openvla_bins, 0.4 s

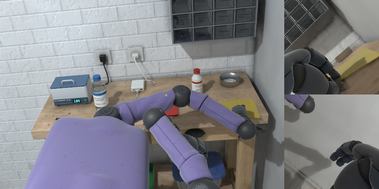R 153 211 1080, 10 86 50, 99 -7 -8, 83, tips 17 -11 104, 26 92 107, 7 92 107. L 432 97 1460, 10 30 95, 6 95 -31, 2, tips 26 -32 106, 26 -50 107, 7 -50 107. Camera 864, -11 -86 -50

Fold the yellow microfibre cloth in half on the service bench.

128 128 128 128 128 128 255 128 128 128 128 128 128 128 128 128 126 114 128 100 146 125 0 128 128 128 128 128 128 128 128 128
